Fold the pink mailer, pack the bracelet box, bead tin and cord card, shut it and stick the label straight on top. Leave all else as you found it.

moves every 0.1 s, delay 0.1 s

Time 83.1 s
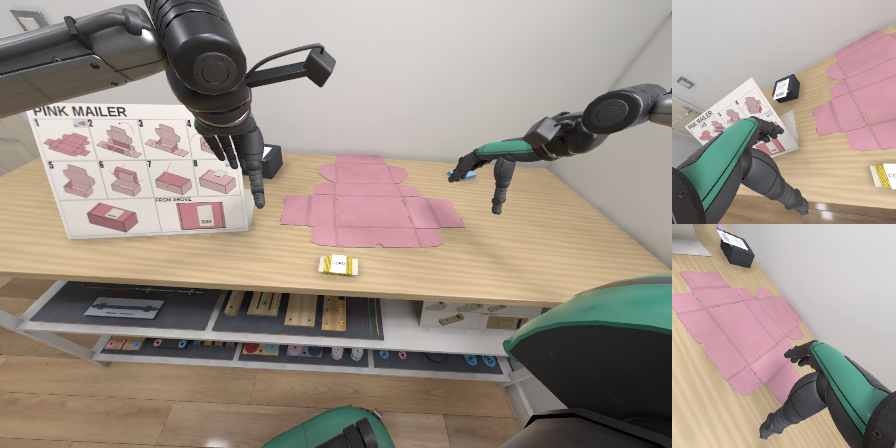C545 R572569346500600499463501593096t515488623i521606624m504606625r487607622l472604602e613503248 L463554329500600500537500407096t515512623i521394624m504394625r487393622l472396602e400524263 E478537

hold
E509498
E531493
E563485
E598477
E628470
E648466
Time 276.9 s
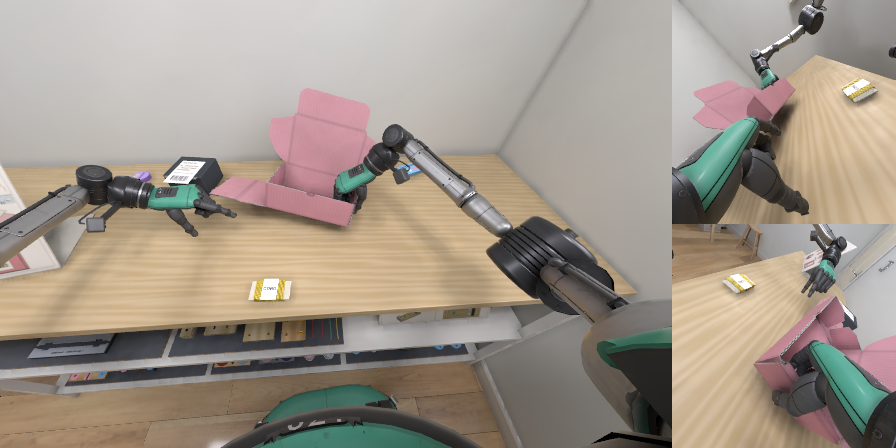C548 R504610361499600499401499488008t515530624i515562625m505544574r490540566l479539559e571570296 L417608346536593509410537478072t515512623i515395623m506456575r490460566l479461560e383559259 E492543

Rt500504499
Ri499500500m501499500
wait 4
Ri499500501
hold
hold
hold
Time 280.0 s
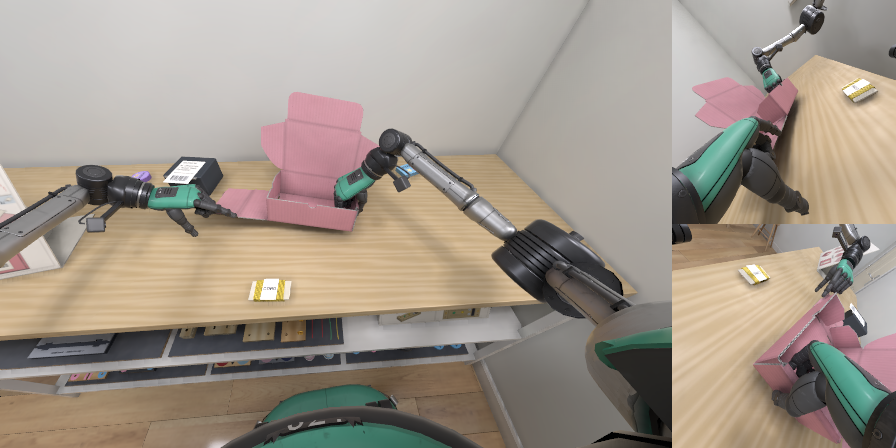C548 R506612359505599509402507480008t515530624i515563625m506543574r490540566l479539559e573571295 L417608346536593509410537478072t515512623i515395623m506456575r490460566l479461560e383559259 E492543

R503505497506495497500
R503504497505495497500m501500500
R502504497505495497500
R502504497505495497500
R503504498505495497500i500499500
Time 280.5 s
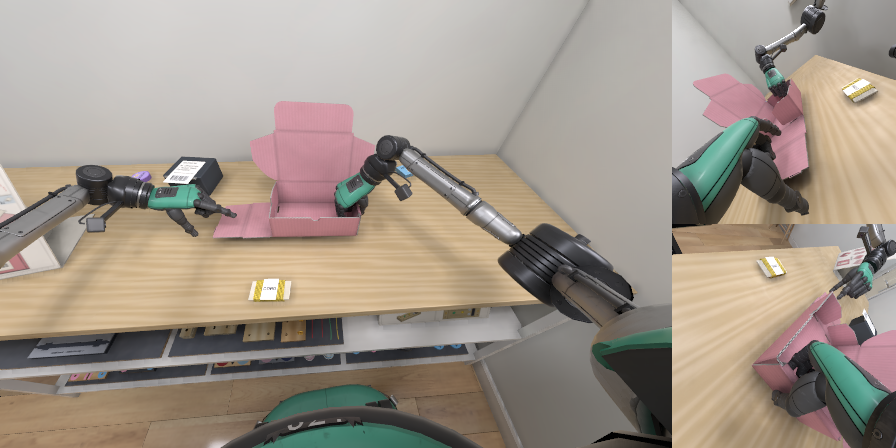C548 R507615358510598520405515472009t515530624i515564625m507544574r490540566l479539559e575571294 L417608346536593509410537478072t515512623i515395623m506456575r490460566l479461560e383559259 E492543

R503503498505495497500
R503503498504496497500
R502503499504497498500t500505499m499499500
R502502499503497498500
R501501499502498499500
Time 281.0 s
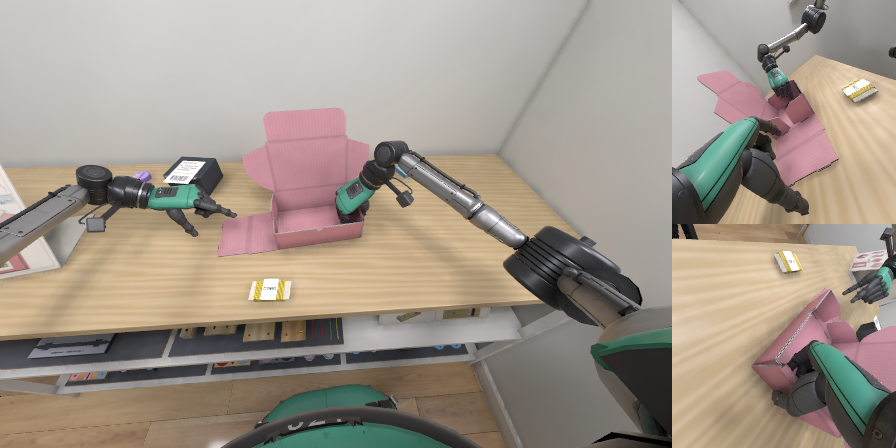C548 R508617358513595528408522467008t515530624i515564626m506544574r490540566l479539559e577572293 L417608346536593509410537478072t515512623i515395623m506456575r490460566l479461560e383559259 E492543

hold
Rm500500501
hold
hold
Rt500504499
Ri499499500
hold
Rm500499500
Ri500499499
Rt501503499
hold
hold
hold
Ri499500500
Rm500499501
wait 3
Ri500500501
hold
hold
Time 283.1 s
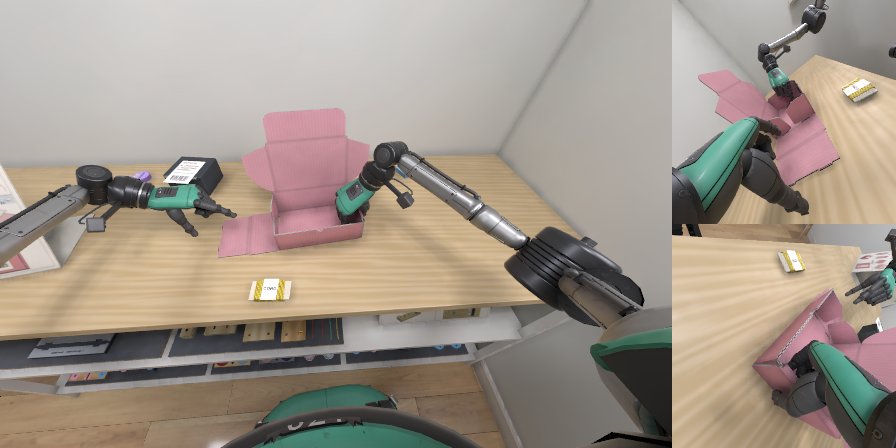C548 R509617358513595529409523466008t515530624i515563626m506543574r490540566l479539559e577572293 L417608346536593509410537478072t515512623i515395623m506456575r490460566l479461560e383559259 E492543

Ri500500499
hold
hold
Rt500504500
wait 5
Rt500503499
hold
Rm500499500
Rt500503499m500500499
hold
hold
Rt500503499
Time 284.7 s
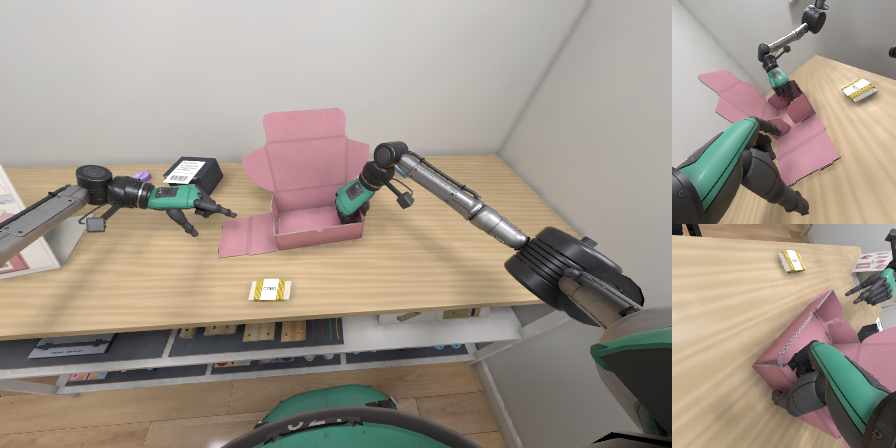C548 R509617358513595529409523466008t515530624i515563625m506544574r490540566l479539559e577572293 L417608346536593509410537478072t515512623i515395623m506456575r490460566l479461560e383559259 E492543

Rm500499500
Ri500499501
Rm500499501
hold
hold
Ri500499499
hold
hold
hold
hold
hold
Ri499500500
Rt500504499
Rm500500501
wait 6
Rt500501499i499502499m499500500
Rt500495500i499509499m500500499
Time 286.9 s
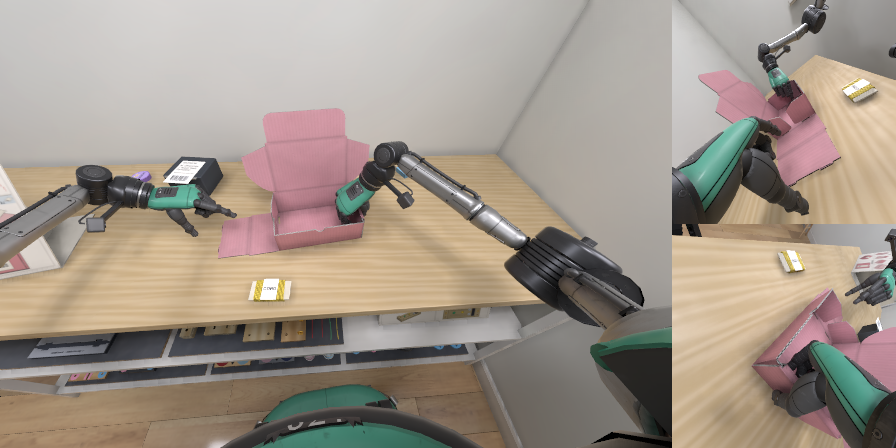C548 R509617358513595529409523466008t515530624i515563626m506544575r490540566l479539559e577572293 L417608346536593509410537478072t515512623i515395623m506456575r490460566l479461560e383559259 E492543

R499499500t500493500i499510499
Rt500492500i499509500m500499500
R499497500t500496500i500502500
R499495499i501498501
R499492499t500506499i501497500
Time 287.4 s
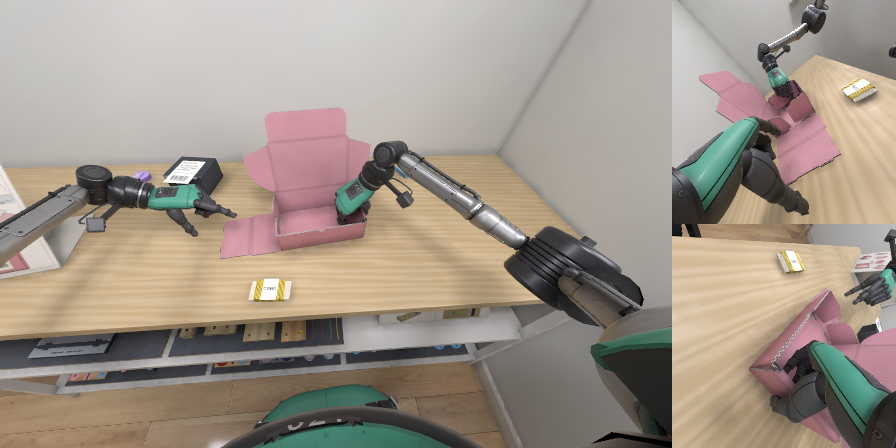C548 R508616358513595529409523466021t515522624i514574625m506543574r490540566l479539559e577572293 L417608346536593509410537478072t515512623i515395623m506456575r490460566l479461560e383559259 E492543

R500490500t501513498i501491499m500500498r500501498l500501498
R500488500t501519496i501486497m500500497r500500497l501500497
R500488500499501500500t501515497i502486497m500500497r500500497l501500497
R500488500497503501500t500511498i501492498m500500497r500500497l501500498
R501489501495504502500t499507499i500497500m500500497r500500497l500500498
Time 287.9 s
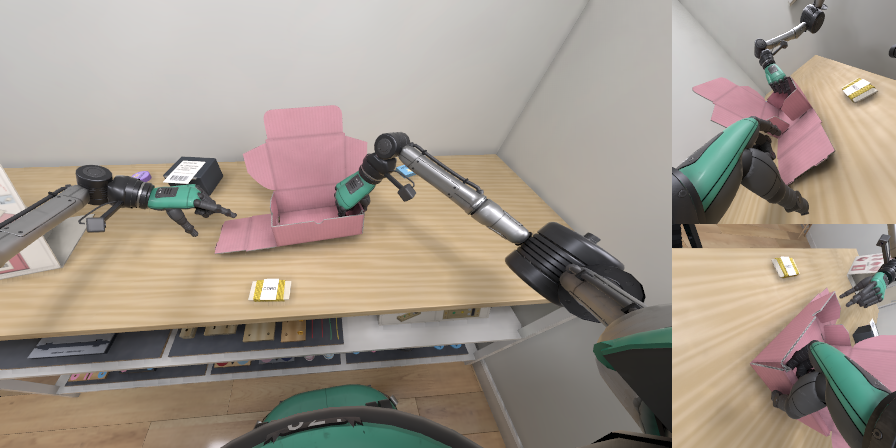C548 R508611358514595528408523467010t516529624i516566624m506543572r490540563l479539556e577570293 L417608346536593509410537478072t515512623i515395623m506456575r490460566l479461560e383559259 E492543

R502489501493506503500t499505499i499500500m500500497r500500497l500500498
R502490501492507503500t499503499i499502500m500500497r500500497l500500498
R502491501492507505500t499503499i500502500m500500497r500501498l500501499
R502493501492506506500t499502500i500503501
R503495501491506508500t499502500m500499499r500501501l500500501
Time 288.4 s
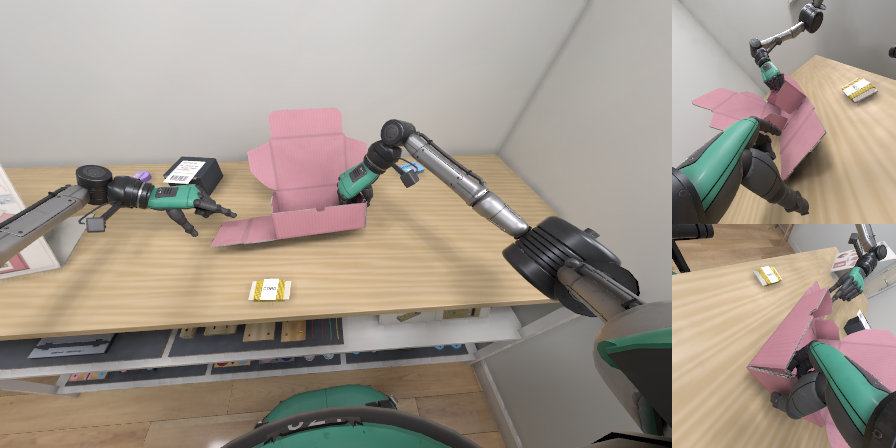C548 R509607358510598515404514474014t516527624i515568624m506545569r490540559l479540554e576569295 L417608346536593509410537478072t515512623i515395623m506456575r490460566l479461560e383559259 E492543

R503497501491506510500i500502501m500499501r500501502l500500502
R504498502491505510500t499497499m500498505r500499505l500499505
R503498502492505509500t500497499m500499506
R502499501495503506500t500497499m500499506r500499504l501499504
Rm500500505
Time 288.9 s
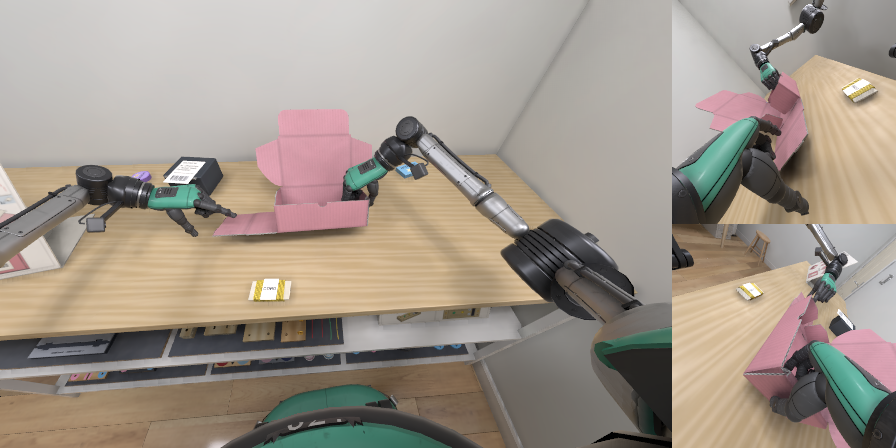C548 R510605358496600500402496483022t515520624i516571626m506543573r490540564l478539558e575570295 L417608346536593509410537478072t515512623i515395623m506456575r490460566l479461560e383559259 E492543

hold
Rt500503500
hold
Rt501504500
hold
Rt500505500m500500499
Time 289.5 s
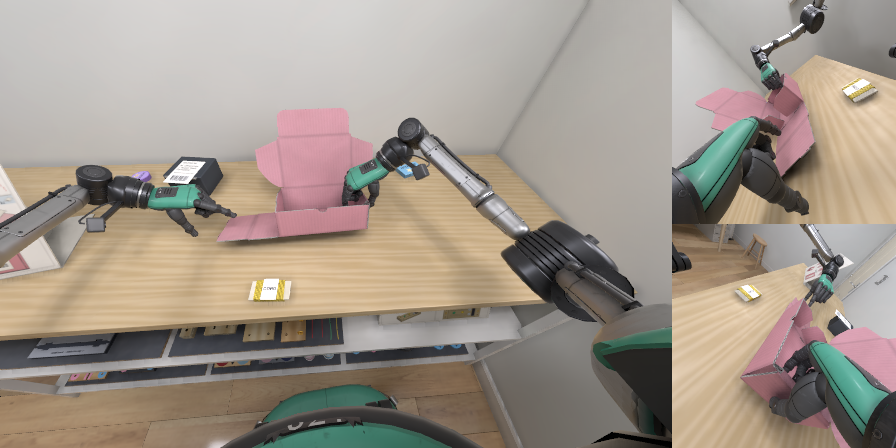C548 R510605358495600499402495483022t515520625i516571626m506543577r490540566l479539560e576570294 L417608346536593509410537478072t515512623i515395623m506456575r490460566l479461560e383559259 E492543

Rt500505499
Ri499499499m500500498
Rt500505499
Rm500499498
Rm500499498
hold
Rt500505499m500499498
Rt500506499
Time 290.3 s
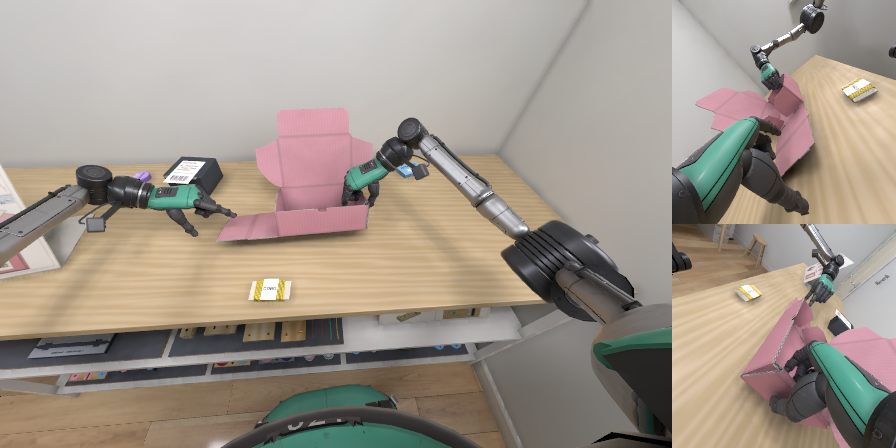C548 R510605358495600499402495483021t515521624i515571625m506544575r490540566l479539560e576570294 L417608346536593509410537478072t515512623i515395623m506456575r490460566l479461560e383559259 E492543

Rm501499498
Ri500500501
hold
Rm500499498
Rt499507500
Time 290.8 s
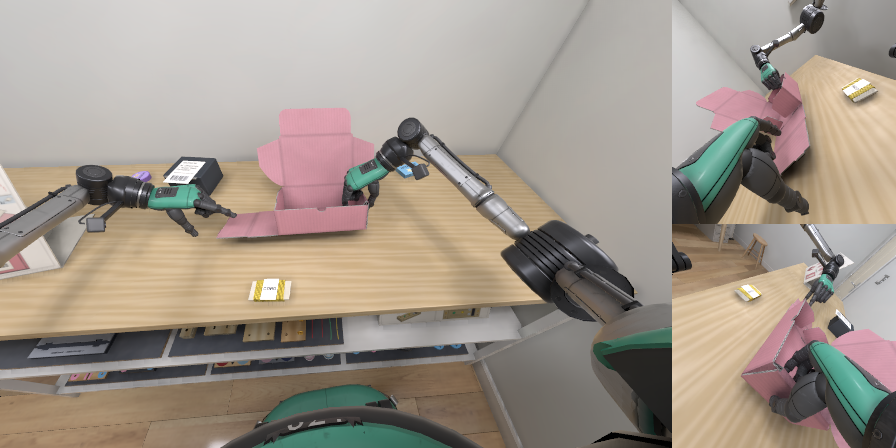C548 R510605358495600499402495483021t516522624i515571626m507544574r490540566l479539560e576570294 L417608346536593509410537478072t515512623i515395623m506456575r490460566l479461560e383559259 E492543

hold
Rt499507499m499499499
hold
Ri500500499
hold
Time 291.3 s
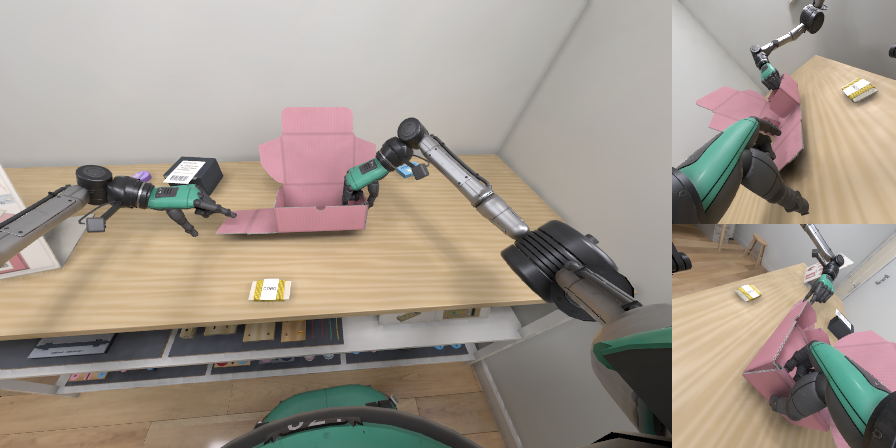C548 R510605358495600499402495483020t515523625i515571626m506544573r490540566l479539560e576570294 L417608346536593509410537478072t515512623i515395623m506456575r490460566l479461560e383559259 E492543

Rm500499500
hold
hold
Rt498506498
hold
Rm500499500
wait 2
Rt499506499m500499501
hold
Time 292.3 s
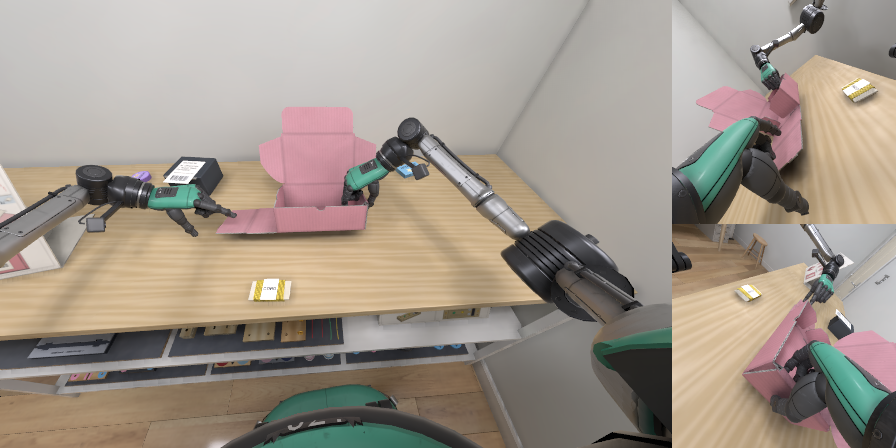C548 R510605358495600499402495483019t515523624i515571625m506543574r490540566l479539560e576570294 L417608346536593509410537478072t515512623i515395623m506456575r490460566l479461560e383559259 E492543

hold
hold
Rm501500499
hold
hold
Rt500506500
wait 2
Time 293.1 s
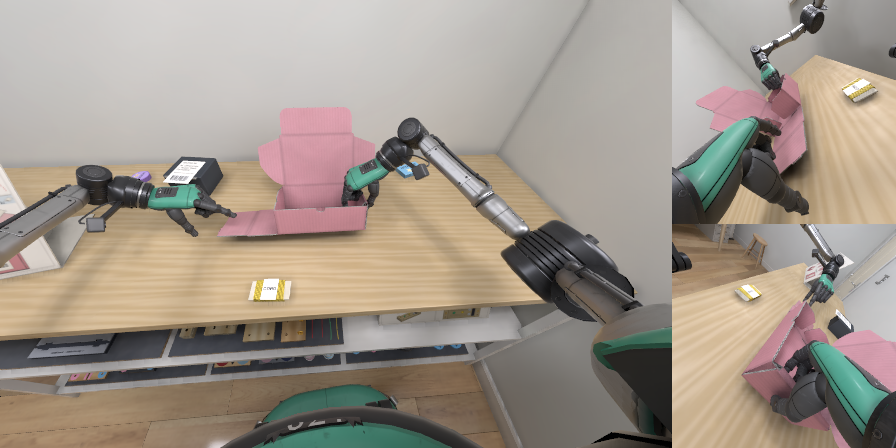C548 R510605358495600499402495483020t514523624i515571625m507544574r490540566l479539560e576570294 L417608346536593509410537478072t515512623i515395623m506456575r490460566l479461560e383559259 E492543

Rt500506499
Rm499499499
hold
hold
Rt500505499
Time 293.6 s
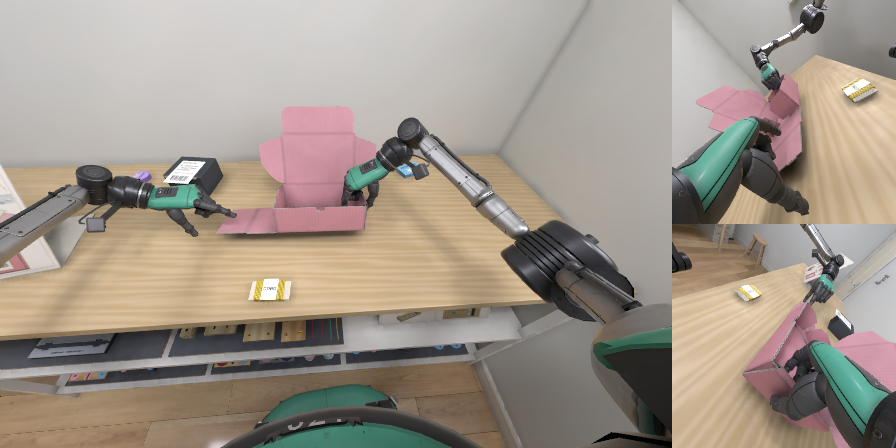C548 R510605358495600499402495483019t515523625i515571625m506544575r490540566l479539560e576570294 L417608346536593509410537478072t515512623i515395623m506456575r490460566l479461560e383559259 E492543

hold
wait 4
Rt501504498
hold
Rm500498499
hold
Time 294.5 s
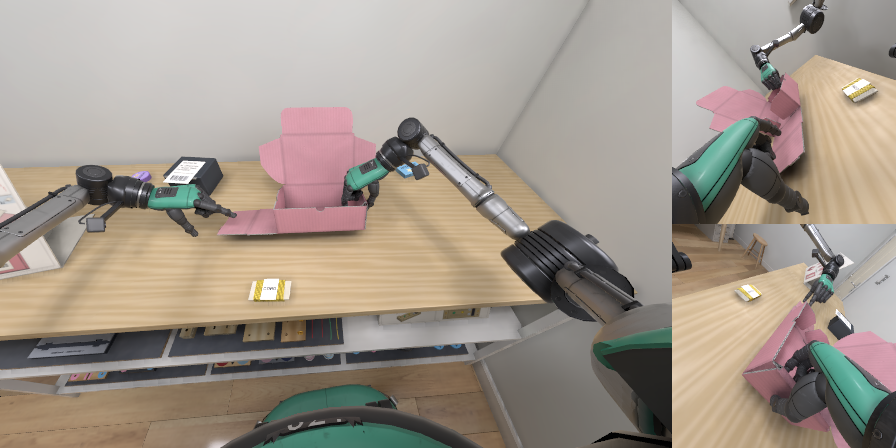C548 R510605358495600499402495483020t515523624i515571625m506544574r490540566l479539560e576570294 L417608346536593509410537478072t515512623i515395623m506456575r490460566l479461560e383559259 E492543

hold
Rm500499499
Rt500506500
Rm500500499
hold
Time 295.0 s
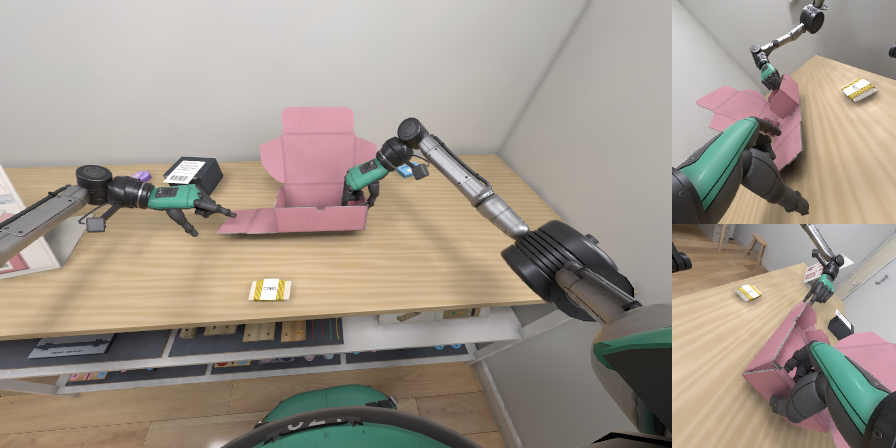C548 R510605358495600499402495483020t515522624i515571625m506543574r490540566l479539560e576570294 L417608346536593509410537478072t515512623i515395623m506456575r490460566l479461560e383559259 E492543

hold
hold
hold
Rm501500500
hold
hold
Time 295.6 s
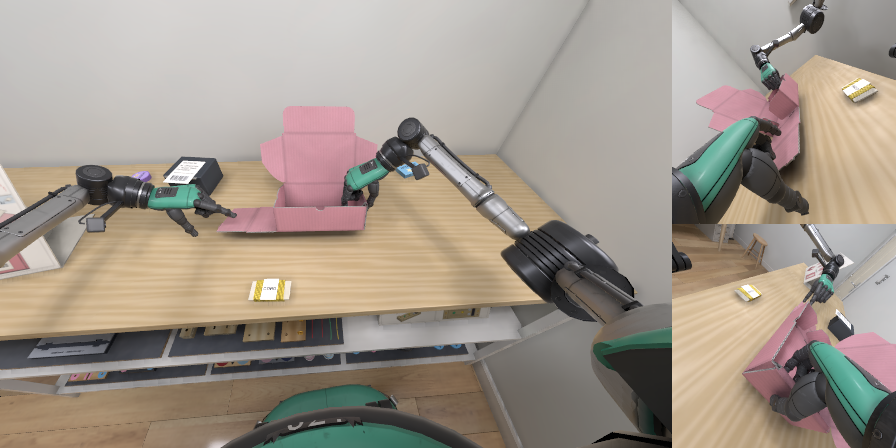C548 R510605358495600499402495483019t515523624i515572625m507544574r490540566l479539560e576570294 L417608346536593509410537478072t515512623i515395623m506456575r490460566l479461560e383559259 E492543

Rm500499500
hold
Rt499505499
Rm499499500
hold
hold
Rt499504499
Rm500500499
hold
hold
hold
hold
Rt500504499m500499500
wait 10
Rt500504500
hold
hold
Rm501499499
hold
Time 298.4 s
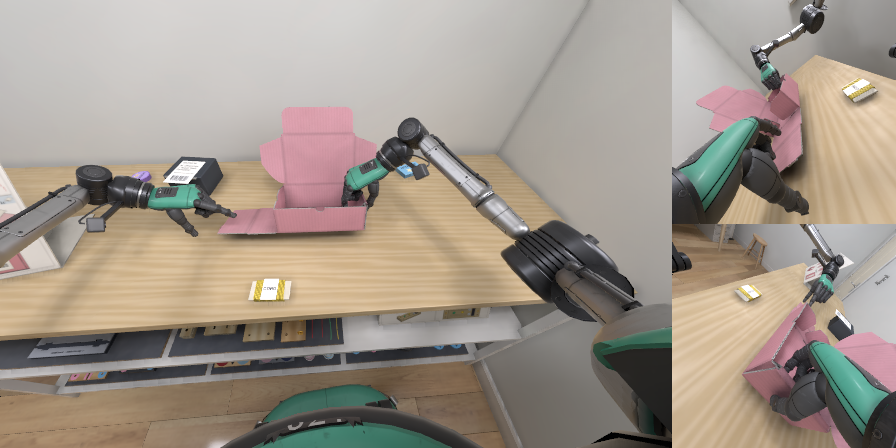C548 R510605358495600499402495483020t515523625i515571625m507543574r490540566l479539560e576570294 L417608346536593509410537478072t515512623i515395623m506456575r490460566l479461560e383559259 E492543

hold
Rm500499499
hold
hold
hold
Rt499504499m499499499
hold
Rm499500499
hold
hold
hold
Rt500505499m500499500
Rm501499500
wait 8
Rm499500500
hold
hold
hold
hold
hold
hold
hold
Rt500504499m501500500
hold
hold
hold
hold
hold
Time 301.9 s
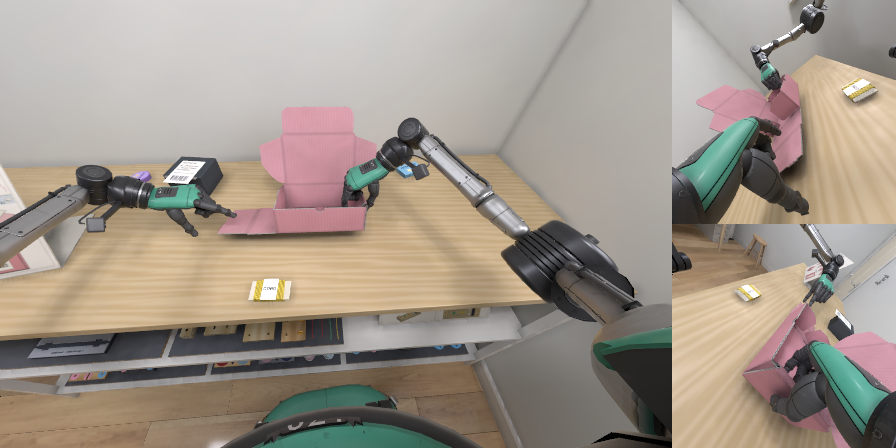C548 R510605358495600499402495483020t515523624i515572625m506544574r490540566l479539560e576570294 L417608346536593509410537478072t515512623i515395623m506456575r490460566l479461560e383559259 E492543

Rm499499500
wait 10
Rm501499500
hold
Rt499503500
hold
hold
hold
Rm499500499
hold
Rt500504499
hold
hold
hold
hold
hold
Ri500499501
hold
hold
Ri500498500
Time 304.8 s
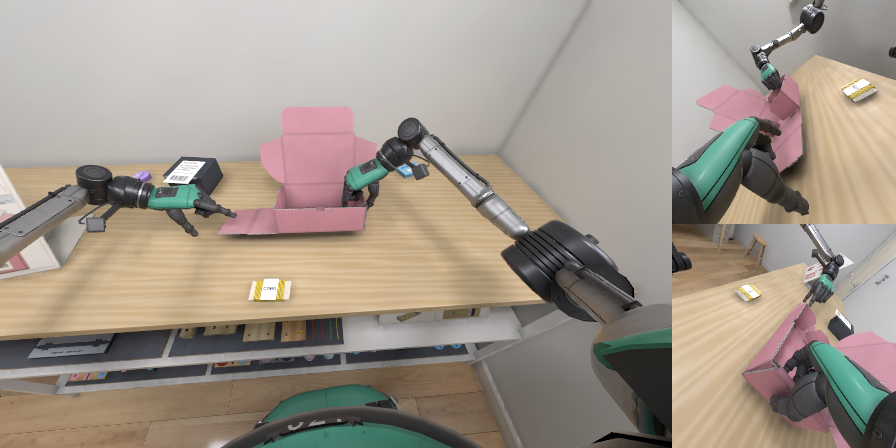C548 R510605358495600499402495483020t515523624i515572626m506543574r490540566l479539560e576570294 L417608346536593509410537478072t515512623i515395623m506456575r490460566l479461560e383559259 E492543

hold
Rm501500500
hold
Ri500498499
hold
hold
hold
Rm499500500
hold
hold
hold
Ri500499500
hold
hold
Ri500499500
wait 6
Rt500503500
hold
hold
hold
hold
hold
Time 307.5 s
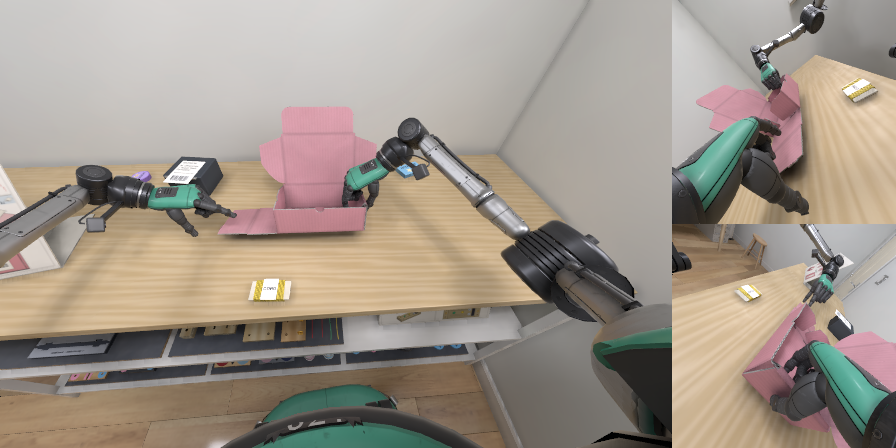C548 R510605358495600499402495483019t515523625i515571625m507543575r490540566l479539560e576570294 L417608346536593509410537478072t515512623i515395623m506456575r490460566l479461560e383559259 E492543

Rm501499501
Rt500503499
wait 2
Rm500500499
hold
R500501499i500500499m499500499
R500502498
R500504497
R501505496t500502500
R501506495i500500501
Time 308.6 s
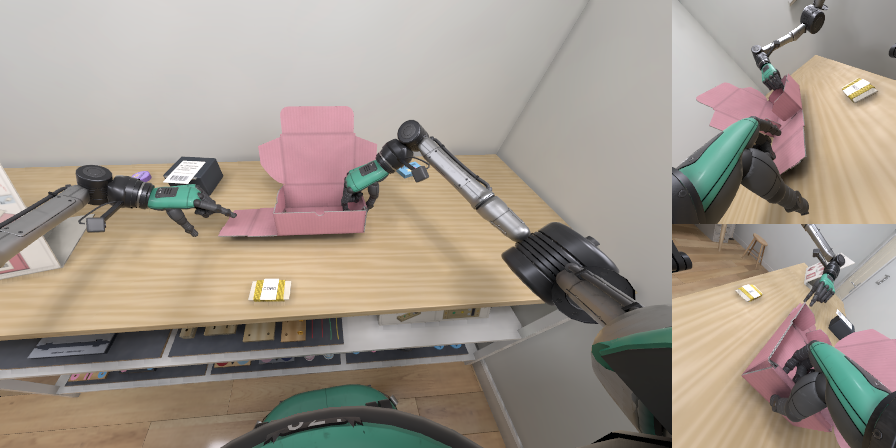C548 R510606357495600499402495483019t515523624i515571625m506543574r490540566l479539560e576571294 L417608346536593509410537478072t515512623i515395623m506456575r490460566l479461560e383559259 E492543

R501507495
R500508495
R500508496e504501498
R500507496i500498500
R500507497m500501500
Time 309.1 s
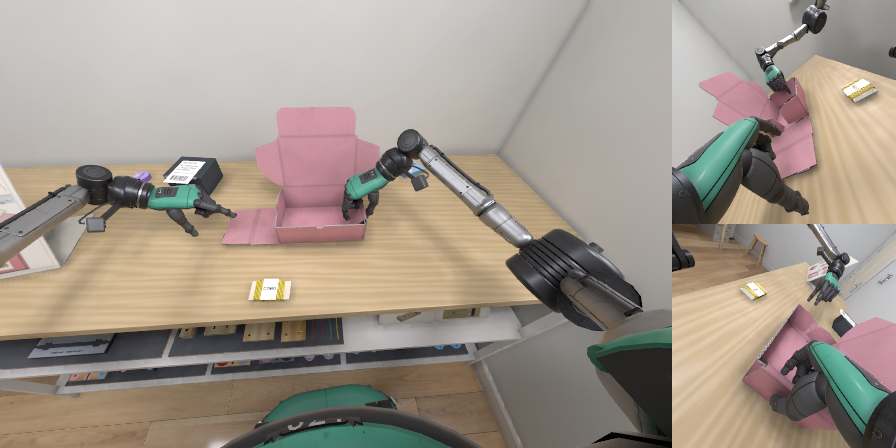C548 R510610355495600499402495483020t515523624i515572626m506543574r490540566l479539560e578572292 L417608346536593509410537478072t515512623i515395623m506456575r490460566l479461560e383559259 E492543

R500507497
R501507497499500500500
R501506497m500500501
Rm500499502
Rr499500501
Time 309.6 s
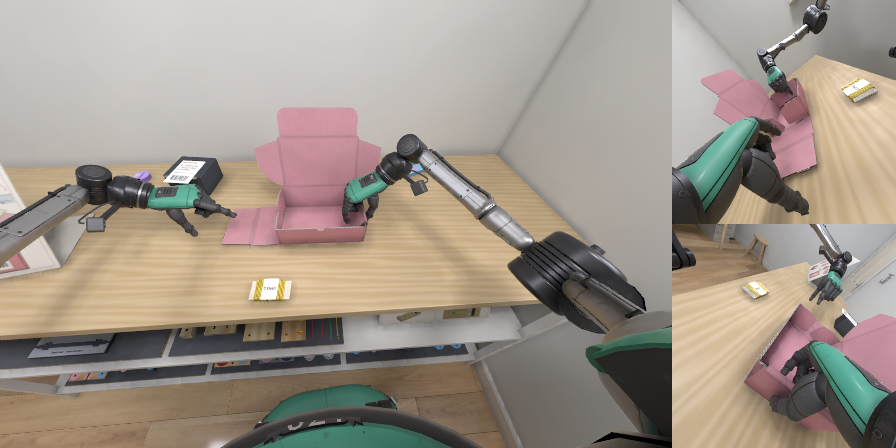C548 R510612354495600499402495483020t515522625i515571626m506544573r490540565l479539560e578573291 L417608346536593509410537478072t515512623i515395623m506456575r490460566l479461560e383559259 E492543

Ri500499499
hold
Rt501503499r500501501
Ri499500500
hold
Rt501504500
Rr500500499
hold
Rm500499502
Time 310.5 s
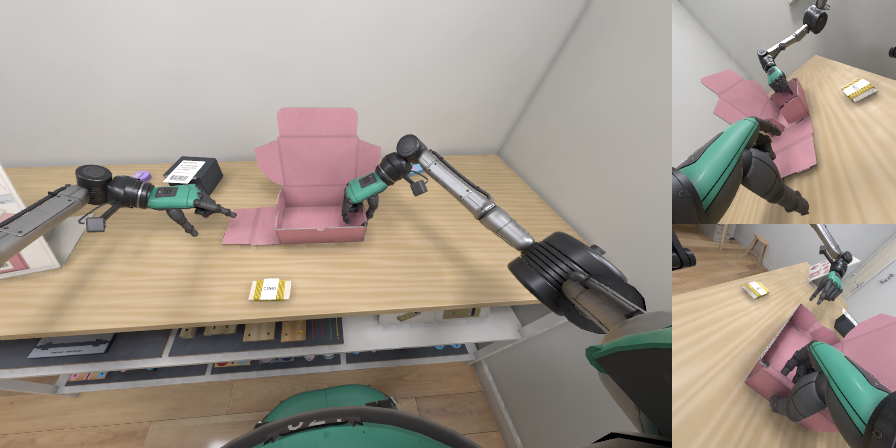C548 R510612354495600499402495483020t515522625i515571625m506544574r490541566l479539560e578573291 L417608346536593509410537478072t515512623i515395623m506456575r490460566l479461560e383559259 E492543

hold
hold
hold
Rt502504499
hold
Rm500499501
Rt501505499
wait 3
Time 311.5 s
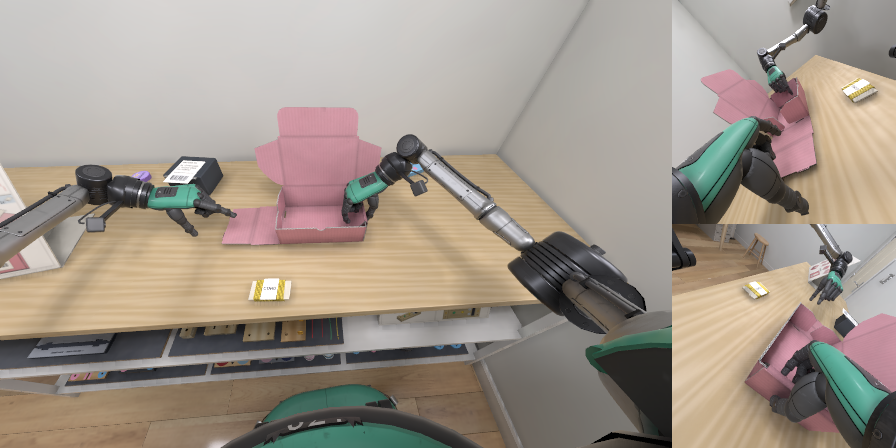C548 R510612354495600499402495483020t515522624i515571625m506543574r490541566l479539560e578573291 L417608346536593509410537478072t515512623i515395623m506456575r490460566l479461560e383559259 E492543

hold
Rt501505500
hold
hold
hold
hold
hold
hold
Rt501506499
hold
hold
hold
hold
hold
hold
Rt501505499
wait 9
Rt501506499
Rm499500501
hold
hold
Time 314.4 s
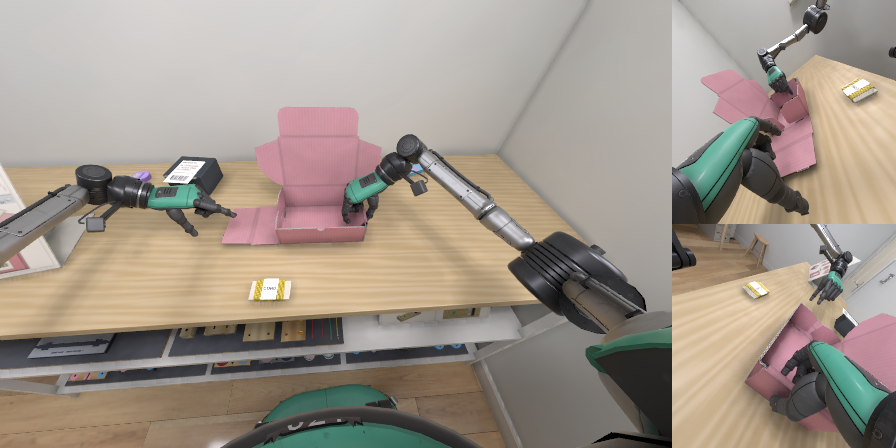C548 R510612354495600499402495483019t515522624i515571625m506544574r490541566l479539560e578573291 L417608346536593509410537478072t515512623i515395623m506456575r490460566l479461560e383559259 E492543

hold
Rm500499501
hold
Rm501499501
hold
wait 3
